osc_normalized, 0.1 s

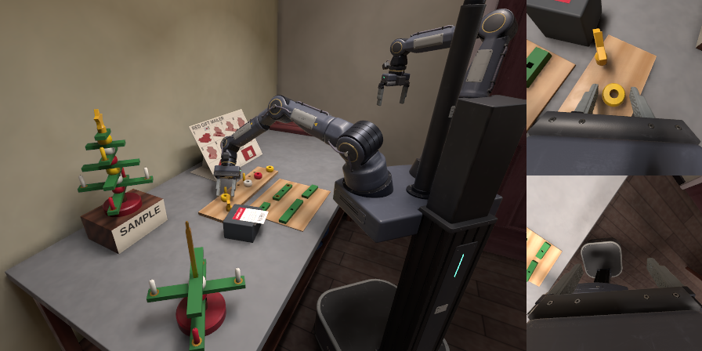R 407 -180 376, 0 0 -100, 0 -100 0, 110. L 386 597 45, -63 25 -73, 37 93 0, 53. Base. Camera -653 719 656, 86 -24 -45, -28 -96 -1

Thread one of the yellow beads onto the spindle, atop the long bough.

[0.000, 0.000, 0.000, 0.000, 0.000, 0.000, -1.00, 0.000, 0.000, -0.022, 0.000, 0.000, 0.000, 0.03, 0.000, 0.000, 0.000]
